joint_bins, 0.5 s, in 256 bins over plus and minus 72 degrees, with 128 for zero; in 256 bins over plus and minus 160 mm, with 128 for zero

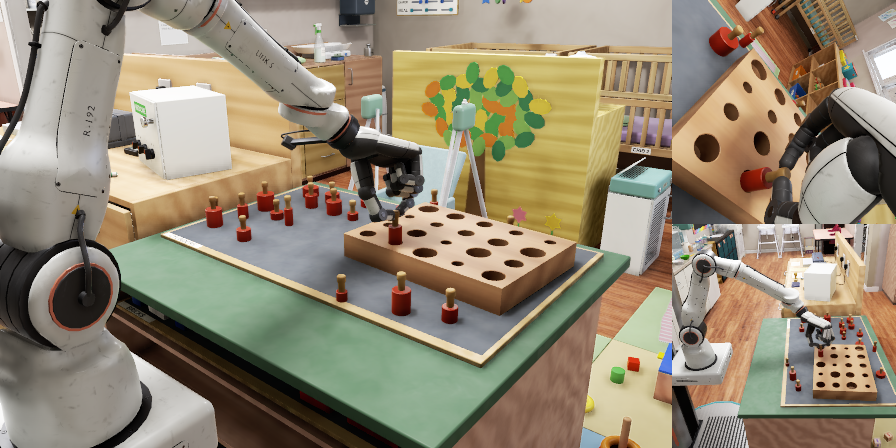R joints -7 15 109 -70 35 46, 692 -30 109, 4 -36 -93, 99 -12 9, 2, tips 24 49 154, 26 80 157, 9 64 89, -14 60 79, -31 59 72. Torso joints 446. Base. Camera -171 -627 494, 70 62 -35, 65 -76 -3

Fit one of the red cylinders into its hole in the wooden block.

128 132 130 119 125 141 0 129 128 128 128 128 128 128 128 128 128 128 128 128 128 128 128 128 128 128
